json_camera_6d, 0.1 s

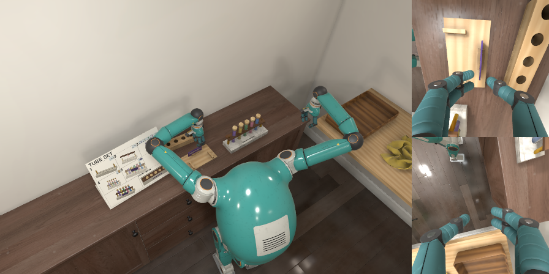R 591 -84 1817, -2 63 78, -37 -73 58, 38, tips 0 -28 145, 12 27 146, -12 27 147. L -50 28 1883, -1 63 77, -59 -63 51, 22, tips 0 20 145, 12 -19 147, -12 -19 147. Base. Camera 2382, 2 -63 -77
{"right": {"position": [0.591, -0.084, 1.817], "rotation": [-0.931, 0.272, -0.245, -0.365, -0.730, 0.578], "gripper": 0.038, "thumb": [0.000, -0.028, 0.145], "index": [0.012, 0.027, 0.146], "middle": [-0.012, 0.027, 0.147]}, "left": {"position": [-0.050, 0.028, 1.883], "rotation": [-0.810, 0.449, -0.376, -0.586, -0.629, 0.511], "gripper": 0.022, "thumb": [0.000, 0.020, 0.145], "index": [0.012, -0.019, 0.147], "middle": [-0.012, -0.019, 0.147]}, "base": [0.000, 0.000, 0.000]}

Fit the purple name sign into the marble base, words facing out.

{"right": {"position": [0.591, -0.084, 1.817], "rotation": [-0.931, 0.272, -0.245, -0.366, -0.729, 0.579], "gripper": 0.038, "thumb": [0.000, -0.028, 0.145], "index": [0.012, 0.027, 0.146], "middle": [-0.012, 0.027, 0.147]}, "left": {"position": [-0.071, 0.041, 1.888], "rotation": [-0.806, 0.448, -0.386, -0.591, -0.631, 0.502], "gripper": 0.022, "thumb": [0.000, 0.020, 0.146], "index": [0.012, -0.019, 0.147], "middle": [-0.012, -0.019, 0.147]}, "base": [0.000, 0.000, 0.000]}
